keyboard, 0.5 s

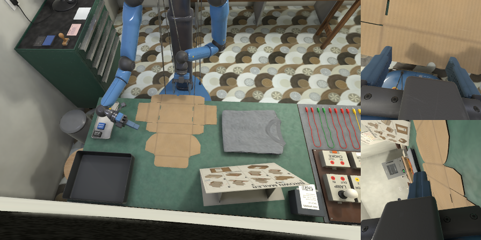R -315 998 453, 89 28 -37, -24 96 13, 0. L -50 1034 719, -4 85 -53, -100 0 8, 94. Base. Camera 1088, -5 90 44, 100 6 0

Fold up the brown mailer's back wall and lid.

L> d1 f32 s8
